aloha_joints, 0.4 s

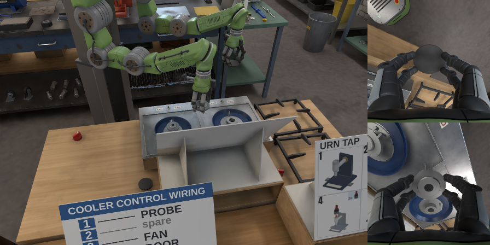R joints -5 0 77 37 115 153 25, 544 -158 163, -1 0 -100, -8 100 0, 57, tips 19 -36 146, 18 37 146, -18 36 146, -18 -36 146. L joints 9 2 78 33 120 149 -10, 551 267 164, 0 -1 -100, 51 86 -1, 49, tips 19 32 146, 18 -33 147, -18 -32 147, -18 35 146. Torso joints 705. Base. Camera 873 -1026 880, -32 67 -66, 90 43 -1
[0.152, 0.036, 1.359, 0.583, 2.089, 2.598, -0.171, 0.39, 0.019, 0.032, 0.146, 0.018, -0.033, 0.147, -0.018, -0.032, 0.147, -0.018, 0.035, 0.146, -0.084, 0.003, 1.348, 0.651, 2.010, 2.679, 0.439, 0.45, 0.019, -0.036, 0.146, 0.018, 0.037, 0.146, -0.018, 0.036, 0.146, -0.018, -0.036, 0.146, 0.705, 0.000, 0.000, 0.000]

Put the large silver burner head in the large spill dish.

[0.151, 0.037, 1.362, 0.581, 2.087, 2.599, -0.172, 0.27, 0.018, 0.016, 0.142, 0.018, -0.007, 0.139, -0.018, -0.007, 0.139, -0.018, 0.008, 0.139, -0.084, 0.002, 1.349, 0.652, 2.010, 2.679, 0.439, 0.33, 0.018, -0.019, 0.143, 0.018, 0.011, 0.140, -0.018, 0.011, 0.140, -0.018, -0.011, 0.140, 0.705, -0.008, -0.007, 0.083]
